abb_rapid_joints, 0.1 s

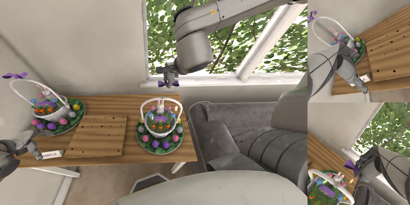R joints 125 75 -108 137 -111 71 -78, 481 -204 409, 11 -2 -99, 98 -18 11, 8, tips 16 38 133, 26 62 135, 7 62 135, -11 47 60. L joints -11 58 0 134 38 -72 35, 465 441 185, 0 0 -100, -100 0 0, 104, tips 9 10 133, 25 -112 135, 6 -113 135, -11 -113 131. Torso joints 784. Base. Head -17 49. Camera 128 -23 719, 63 -19 -75, -29 -96 0
T_ROB_R: MoveAbsJ [124.9,74.7,-108.3,137.0,-111.1,70.8,-78.2], vmax, fine, tool0;
T_ROB_R: g_MoveTo 8.4;
T_ROB_R: Set_thumb [16.5,37.5,133.3];
T_ROB_R: Set_index [25.6,62.0,134.7];
T_ROB_R: Set_middle [7.1,62.3,135.0];
T_ROB_R: Set_ring [-10.7,47.1,60.2];
T_ROB_L: MoveAbsJ [-11.4,58.0,-0.1,134.3,37.8,-72.0,35.3], vmax, fine, tool0;
T_ROB_L: g_MoveTo 103.7;
T_ROB_L: Set_thumb [8.8,9.9,133.1];
T_ROB_L: Set_index [24.9,-112.5,134.8];
T_ROB_L: Set_middle [6.5,-112.6,135.3];
T_ROB_L: Set_ring [-11.4,-113.2,131.3];
Set_torso [783.5];
Set_base [0.0,0.0,0.0];
Set_head [-17.1,48.8];

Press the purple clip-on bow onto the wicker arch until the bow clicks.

T_ROB_R: MoveAbsJ [128.8,68.5,-104.8,139.0,-103.4,77.3,-68.2], vmax, fine, tool0;
T_ROB_R: g_MoveTo 0.3;
T_ROB_R: Set_thumb [16.0,54.5,127.3];
T_ROB_R: Set_index [23.5,53.2,132.2];
T_ROB_R: Set_middle [6.3,53.5,131.0];
T_ROB_R: Set_ring [-10.6,46.4,60.5];
T_ROB_L: MoveAbsJ [-11.4,57.9,-0.2,134.3,37.7,-71.9,35.2], vmax, fine, tool0;
Set_torso [784.7];
Set_base [0.0,0.2,0.0];
Set_head [-16.9,48.8];
